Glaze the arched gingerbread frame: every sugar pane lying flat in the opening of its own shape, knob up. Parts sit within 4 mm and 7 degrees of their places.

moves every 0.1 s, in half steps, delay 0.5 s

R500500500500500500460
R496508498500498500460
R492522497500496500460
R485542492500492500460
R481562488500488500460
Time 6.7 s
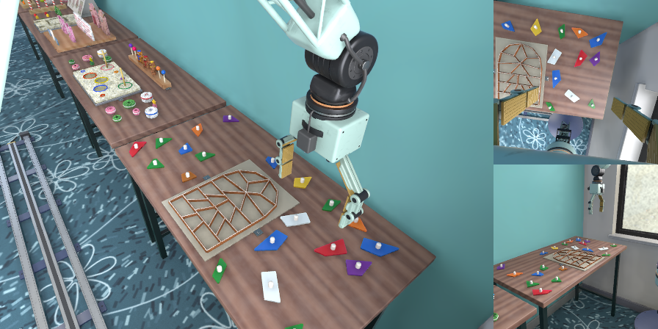C542 R534644379500600500559500419176e458483330

R474578483500486500460
R470590481500484500460
R467594481500484500460
R467594481501484499460
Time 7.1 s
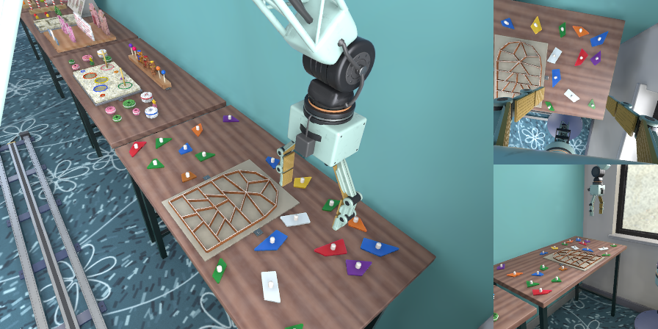C542 R533647378500600500561500421148e458484330

R467594481501482499460
R466594480500482500460
R467594481500484500463
R466594480500484500500
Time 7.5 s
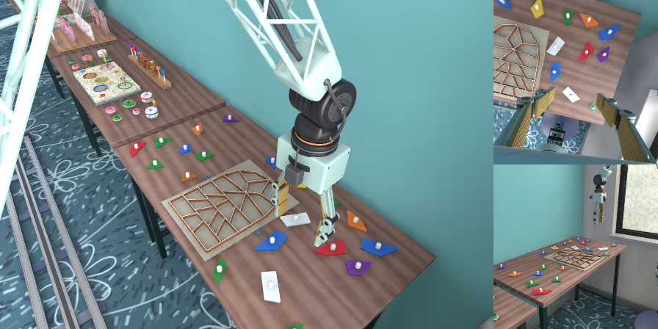C542 R528663375500600500569500428103e464487334

R469588480500484500500
R474578483500486500500
R480560486500488500500
R484540491500492500500
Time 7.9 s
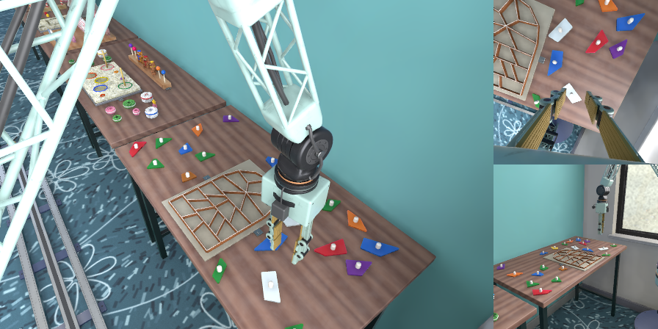C542 R521684371500600500578500437045e472494339

R492522497
hold
R500500500500500500500
hold
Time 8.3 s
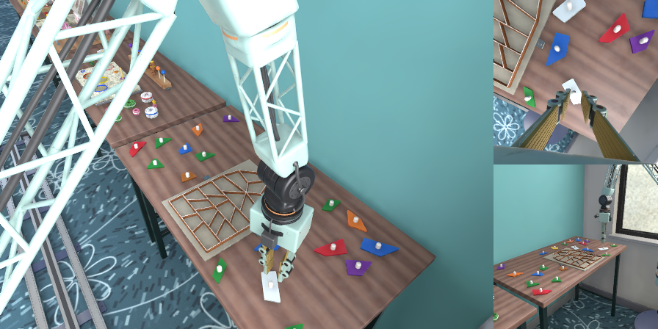C542 R515701367500600500584500446030e482504346

R500500500
R500512500
R500526500
R500534500
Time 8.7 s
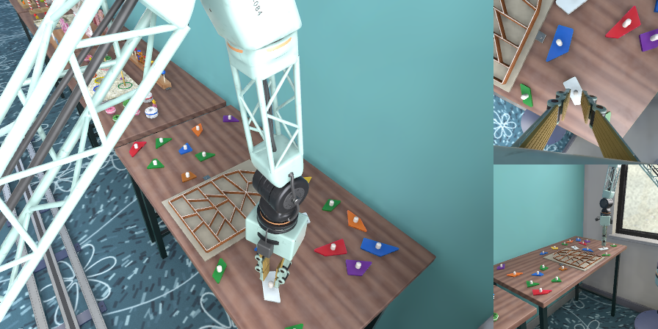C542 R513705366500600500585500448030e485508349

R500530500
R500518500
R500508500
hold
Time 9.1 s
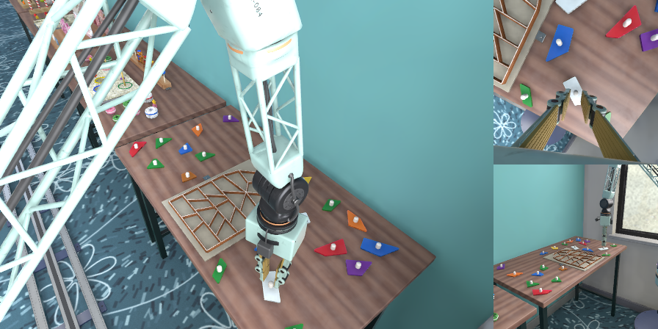C542 R513707366500600500585500448030e486508349

R500500500500500500482
hold
hold
hold
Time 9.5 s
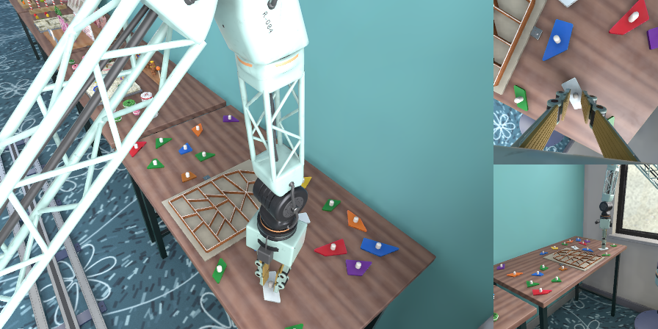C542 R513712367500600500585500448030e490513351

hold
hold
R500496500
R500480500
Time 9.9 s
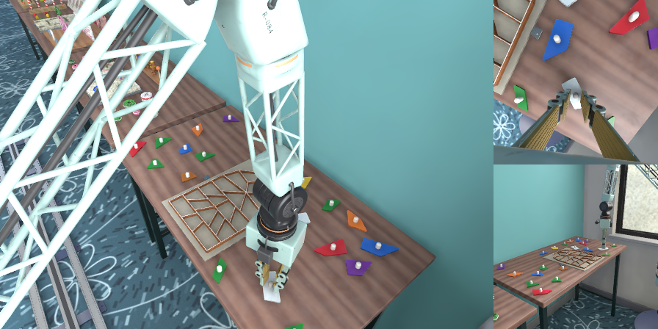C542 R513712367500600500585500448022e490513351

R499462501
R493448507500498500500
R483446518500496500500
R466454534500492500500
R451468550500488500500
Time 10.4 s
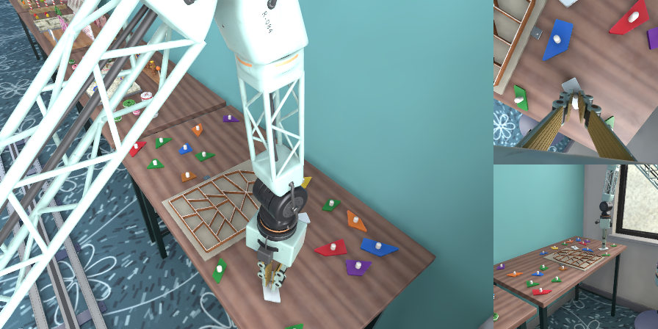C542 R513712367500600500585500448013e490513351

R436482566500486500500
R427490574499484501500
R422496578500482503500
R424500577501482501500
